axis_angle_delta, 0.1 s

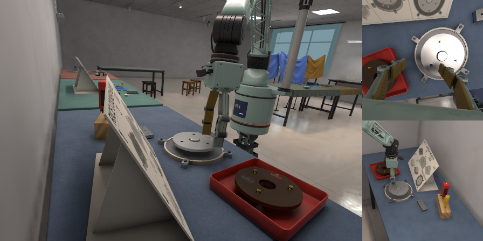R 800 516 91, 8 5 -99, -35 -93 -8, 118. Camera 1217 1007 336, -49 -82 -30, -87 49 8

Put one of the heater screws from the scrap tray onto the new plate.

position: -0.4 2.2 0.2; rotation: 0.08 -0.22 0.97 8.7; gripper: 10.1
